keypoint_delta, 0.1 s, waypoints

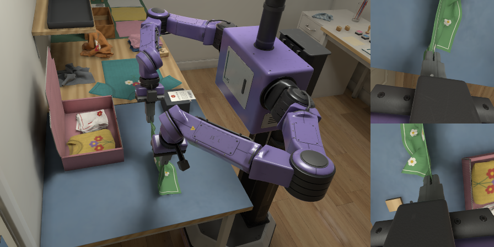R -75 715 866, 4 95 -30, -96 -5 -29, 2. L -15 714 668, -13 95 27, 96 5 29, 1. Base. Camera 896, 5 64 76, 100 -7 0

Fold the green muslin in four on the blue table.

R466530489485501497493500499 L465530490485500493494499496 B500500499
